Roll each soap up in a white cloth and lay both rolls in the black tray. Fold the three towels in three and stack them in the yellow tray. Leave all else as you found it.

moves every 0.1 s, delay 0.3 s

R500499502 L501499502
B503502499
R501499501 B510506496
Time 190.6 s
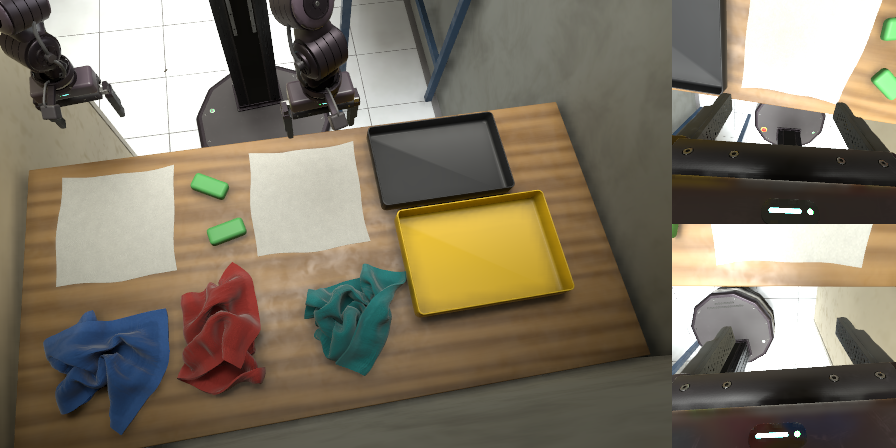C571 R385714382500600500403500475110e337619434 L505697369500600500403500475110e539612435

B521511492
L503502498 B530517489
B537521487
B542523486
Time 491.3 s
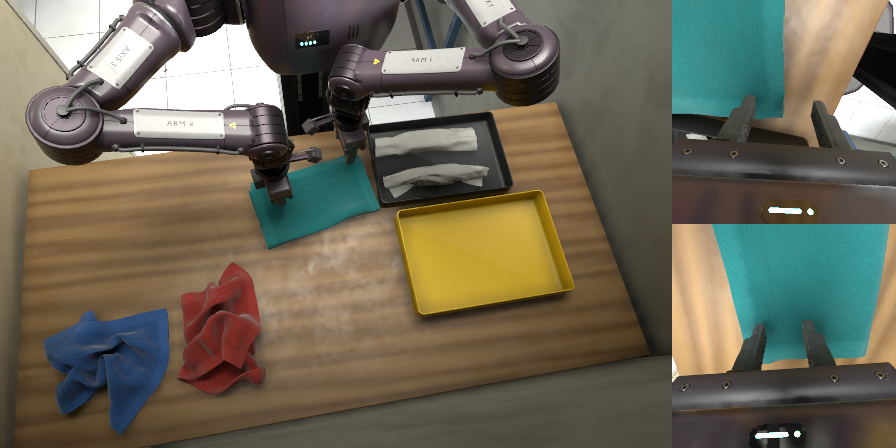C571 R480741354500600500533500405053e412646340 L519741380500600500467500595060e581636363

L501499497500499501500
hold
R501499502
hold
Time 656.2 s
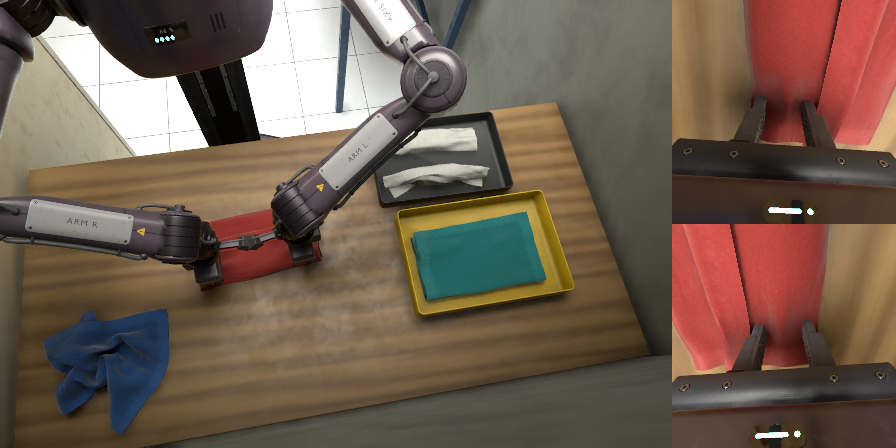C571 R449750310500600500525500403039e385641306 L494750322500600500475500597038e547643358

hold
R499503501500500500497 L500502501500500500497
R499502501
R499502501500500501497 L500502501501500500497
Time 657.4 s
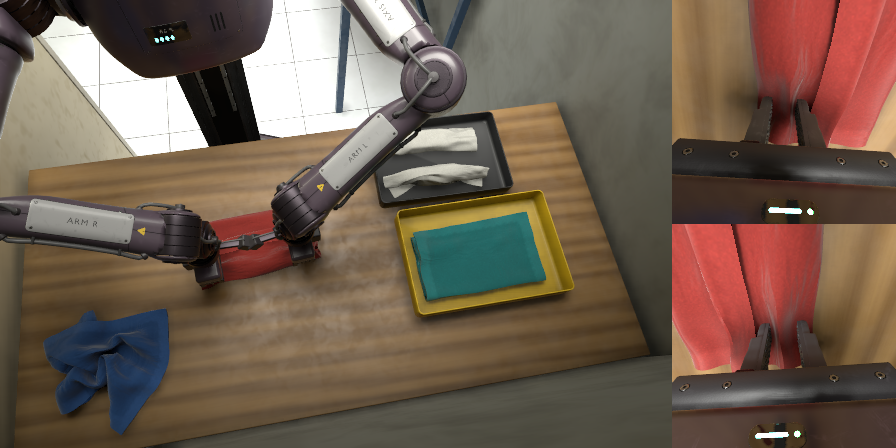C571 R449750310500600499525499403027e386641306 L494750322500600500475500597024e547644358

hold
R499502501500500500497 L500503501501500500497
hold
R499502501500500500497
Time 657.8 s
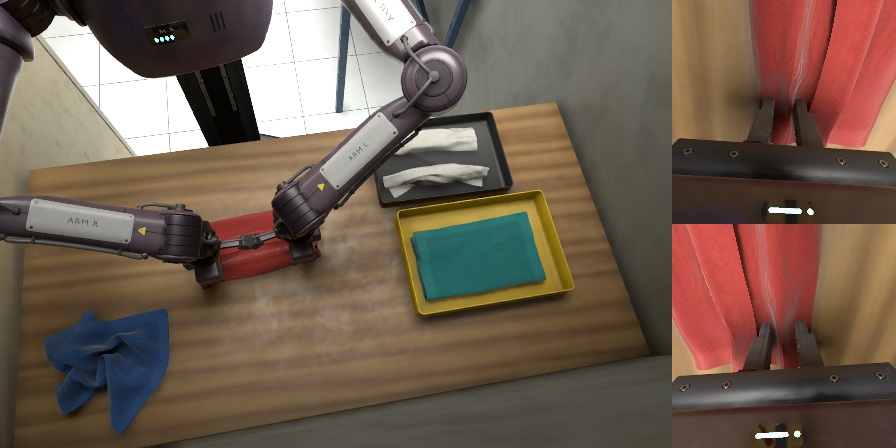C571 R449750310500600499525499403024e386641306 L494750322499600500475500597021e547644358

L501502502
hold
hold
hold
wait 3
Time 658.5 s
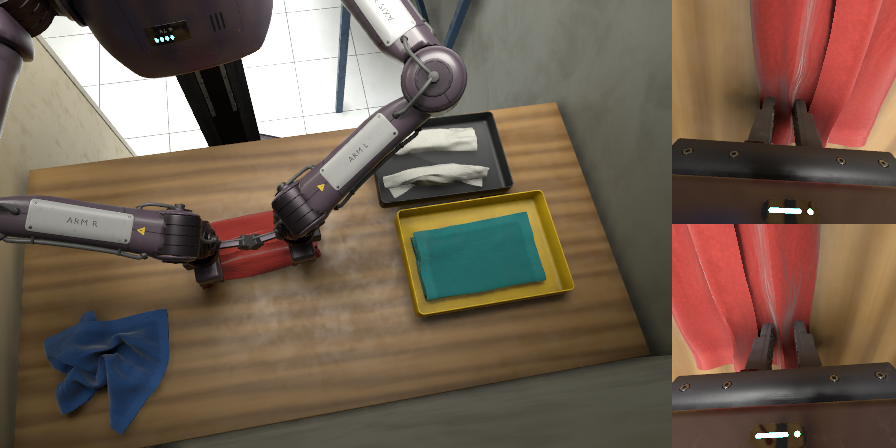C571 R449750310500600499525499403021e386641306 L494750322499600500475500597020e547644358

hold
R498502501501500501495 L500502501500500499495
hold
R499502501
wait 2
R499502501500500500495 L501502502500500500495
hold
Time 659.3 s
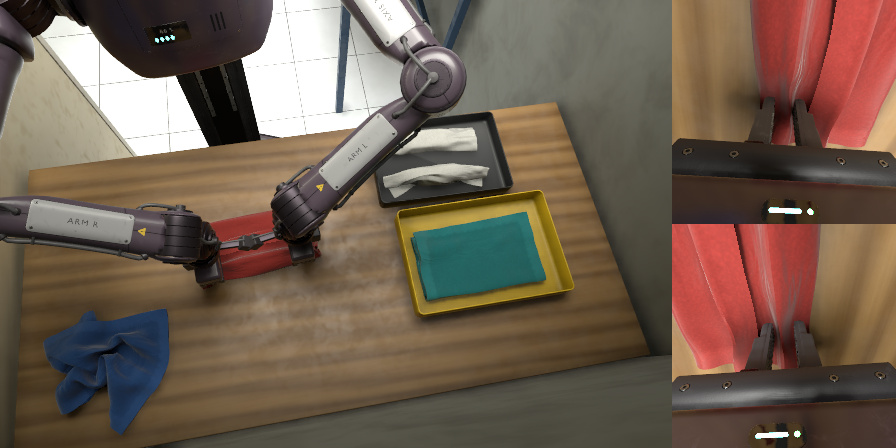C571 R449750310500600500525500403019e386641306 L494750322500600500475500597017e547644358

hold
R498502501500500500494 L500502502500500500494
hold
hold
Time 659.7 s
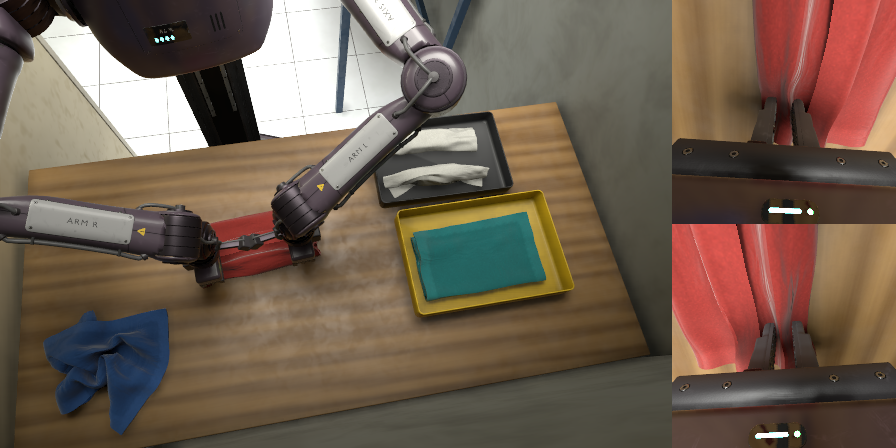C571 R449749310500600500525500403017e386641306 L494750322500600500475500597016e547644358

hold
R499502501500500501494 L501503501501500500495
hold
L500502502500499499504
hold
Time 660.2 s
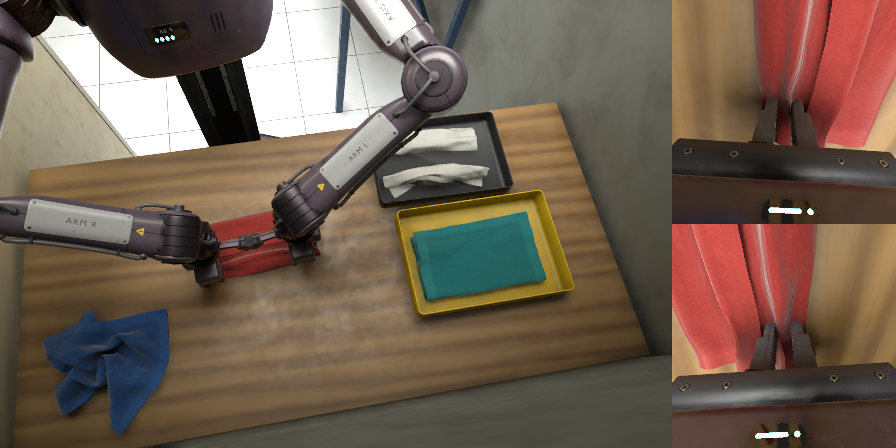C571 R449749310501600500525500403014e386641306 L494750322499600500475500597014e547644358

R499502501500500500495 L501503502500500500500
hold
hold
R498500501 L500500502
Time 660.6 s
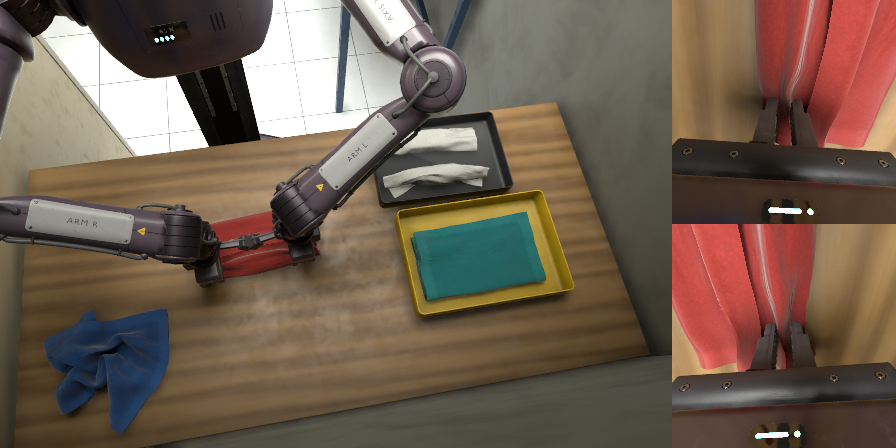C571 R449749310500600500525500403014e386641306 L494750322500600500475500597013e547644358

R498498502 L500498503
R498494503500500501504 L500494503
R498489503 L500489504501500500504
R498485504 L499485506
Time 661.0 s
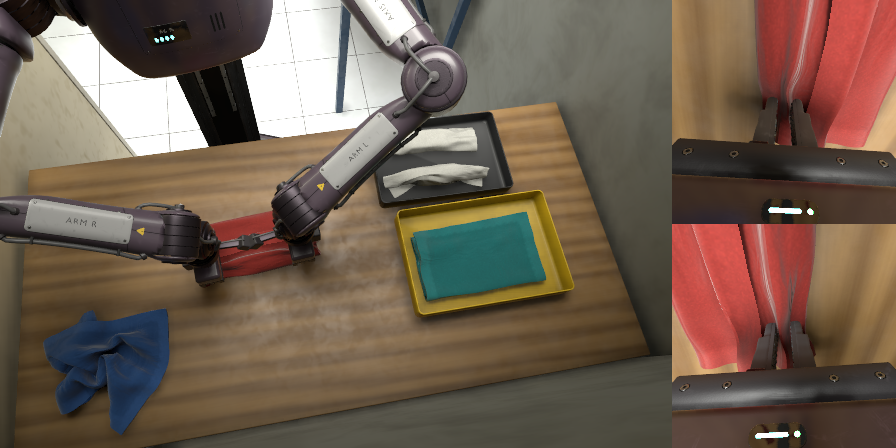C571 R449749310500600500525500403013e385641306 L494749322500600500475500597013e547644358

R498482505 L499482505500500499504
R498481505 L499480504
R498480505 L499480505500500500504
R498479504 L499479505
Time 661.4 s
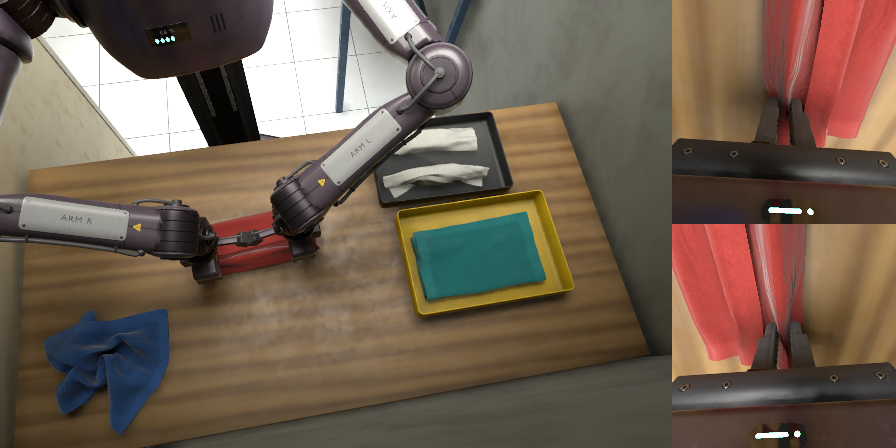C571 R448744312500600500525500403013e383638306 L493744323500600501475499597010e549641359

R498477505 L499477505
R498476506 L499476506e503485500
R498475506e499485499 L499475507e503479500
R498474505e499484499 L498474507e499477498
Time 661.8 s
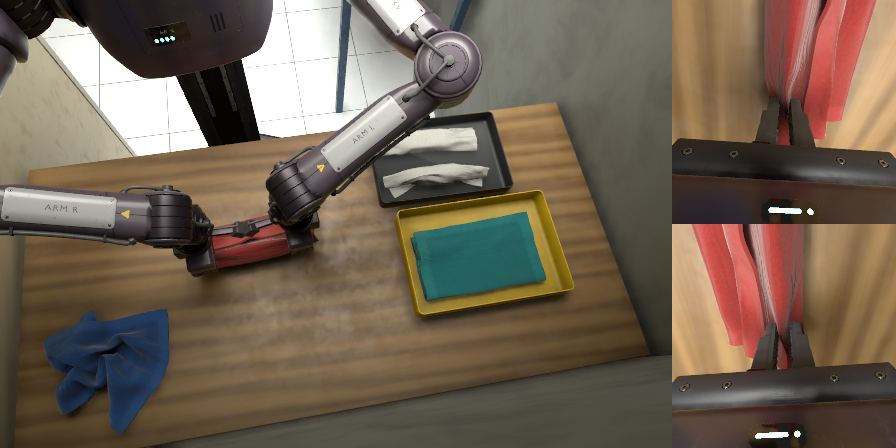C571 R447735313500600500525500403013e381634306 L493735325500600501475499597010e551636360

R498475505e499482499 L498475506e500474498
R499477506 L499477506
R499481505e503476500 L499481505e498481500
R499487503e504477501 L499487504e498484499
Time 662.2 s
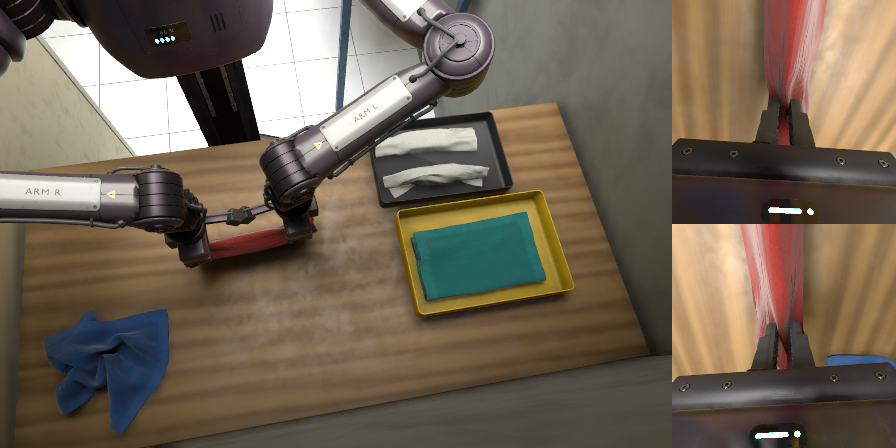C571 R447724316500600500525500403013e379627306 L492724327500600501475499597010e552626360

R499491502e503486501 L500491503e499489500
R499496502e502494500 L500495502e498494500
hold
hold
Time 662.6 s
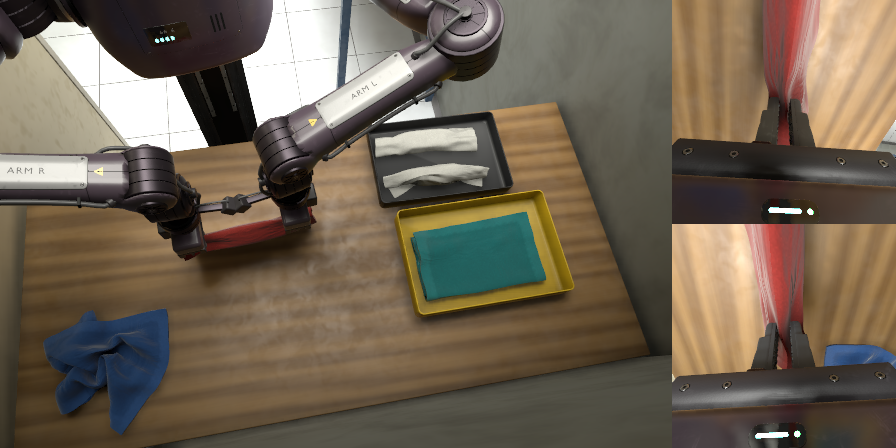C571 R446716317500600500525500403013e380618306 L492717329500600501475499597010e552619360

hold
hold
hold
hold
